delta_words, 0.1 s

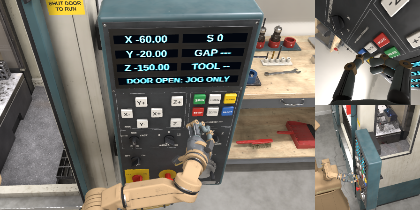R 141 622 584, 34 13 93, -66 -67 34, 0, tips 0 -1 122, 10 11 91, -10 11 91. Camera 1966, 0 67 74, 100 0 0

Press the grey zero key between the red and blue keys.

R right 21 up 6 away 8 tipaway 5 cw 3 tipleft 1 open 1t500501500i500499500m500499500
